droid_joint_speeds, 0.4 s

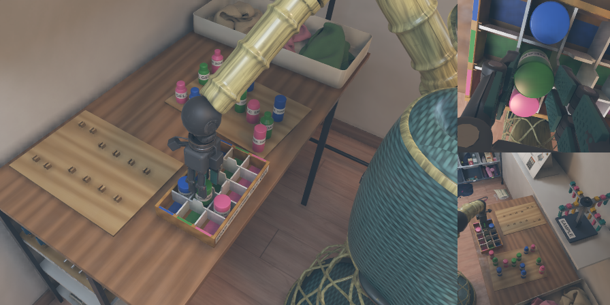R joints 143 -13 56 103 -31 -50 66, 503 297 913, 0 -1 -100, 16 -99 0, 42. Torso joints 498. Camera 58 753 1726, 42 -53 -74, -76 -65 3

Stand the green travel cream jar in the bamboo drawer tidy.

[-0.12, -0.02, -0.01, 0.02, -0.16, 0.06, 0.12, 0.64, 0.004]
